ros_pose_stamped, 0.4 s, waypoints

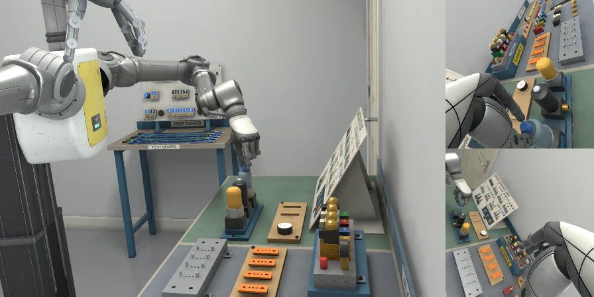R 264 -422 522, 0 0 -100, 94 34 0, 104, tips 9 -10 133, 25 112 135, 7 113 135, -11 113 131. L 526 60 151, 3 0 -100, -38 93 -1, 11, tips 15 -32 134, 18 -69 136, 7 -47 73, -11 -45 65. Base. Camera 464 -1282 535, 0 97 -24, 100 -2 -8
right_pose: {position: {x: 0.2643, y: -0.4223, z: 0.5219}, orientation: {x: -0.573, y: -0.819, z: 0.000, w: 0.001}}
right_gripper: {position: 0.1037}
right_thumb: {thumb_x: 0.0088, thumb_y: -0.0100, thumb_z: 0.1331}
right_index: {index_x: 0.0249, index_y: 0.1123, index_z: 0.1349}
right_middle: {middle_x: 0.0065, middle_y: 0.1127, middle_z: 0.1353}
right_ring: {ring_x: -0.0114, ring_y: 0.1131, ring_z: 0.1313}
left_pose: {position: {x: 0.5259, y: 0.0600, z: 0.1511}, orientation: {x: -0.193, y: 0.981, z: -0.001, w: 0.013}}
left_gripper: {position: 0.0106}
left_thumb: {thumb_x: 0.0154, thumb_y: -0.0316, thumb_z: 0.1342}
left_index: {index_x: 0.0177, index_y: -0.0694, index_z: 0.1356}
left_middle: {middle_x: 0.0073, middle_y: -0.0473, middle_z: 0.0727}
left_ring: {ring_x: -0.0107, ring_y: -0.0445, ring_z: 0.0646}
base: {forward: 0.0000, left: 0.0000, turn_left: 0.000}

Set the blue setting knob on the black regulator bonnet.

right_thumb: {thumb_x: 0.0088, thumb_y: -0.0099, thumb_z: 0.1331}
right_index: {index_x: 0.0249, index_y: 0.1122, index_z: 0.1349}
right_ring: {ring_x: -0.0114, ring_y: 0.1131, ring_z: 0.1314}
left_pose: {position: {x: 0.5266, y: 0.0779, z: 0.1786}, orientation: {x: -0.196, y: 0.981, z: 0.000, w: 0.013}}
left_gripper: {position: 0.0263}
left_thumb: {thumb_x: 0.0134, thumb_y: -0.0215, thumb_z: 0.1342}
left_index: {index_x: 0.0167, index_y: -0.0804, index_z: 0.1356}
left_middle: {middle_x: 0.0063, middle_y: -0.0475, middle_z: 0.0793}
left_ring: {ring_x: -0.0107, ring_y: -0.0435, ring_z: 0.0706}
base: {forward: 0.0001, left: 0.0001, turn_left: 0.000}
